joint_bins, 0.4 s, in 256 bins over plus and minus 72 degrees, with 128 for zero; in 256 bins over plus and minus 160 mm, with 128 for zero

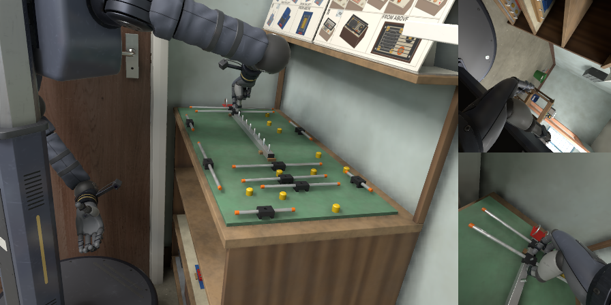R joints 69 39 -84 80 83 -44 -11, 617 -140 849, -1 1 -100, 65 76 0, 15, tips 15 26 124, 15 67 125, 7 45 63, -10 43 56, -22 42 51. L joints -6 4 -58 43 104 -70 12, 0 -103 621, -67 -57 48, 5 61 79, 96, tips 15 12 123, 21 -106 124, 4 -106 125, -13 -107 122, -28 -104 102. Torso joints 695. Base. Camera -488 -865 1217, 77 51 -38, 58 -81 9

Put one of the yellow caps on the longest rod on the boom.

133 130 128 133 117 124 151 44 128 127 128 128 129 128 128 128 133 128 126 133 128 127 132 128 128 128 128 128 128 128 255 128 128 128 128 128 128 128 128 128 128 128 128 128 128 128 128 128 128 128
